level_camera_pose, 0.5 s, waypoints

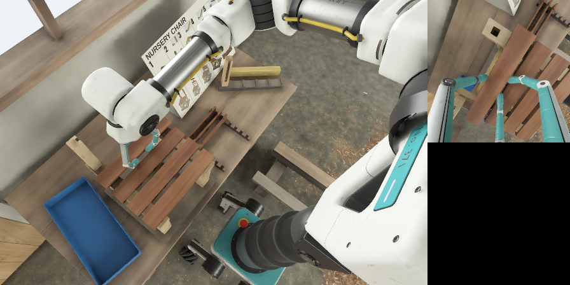R -159 744 289, 0 100 0, 79 0 -61, 48, tips 0 -35 199, 22 17 198, -22 17 198. Base. Camera 966, 7 92 40, 100 -8 0
R460686322500600500579500439048t500500500i500500500m500500500 B500500500

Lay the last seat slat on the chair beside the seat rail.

R460689322500600500579500439033t500512498i496494499m504494499
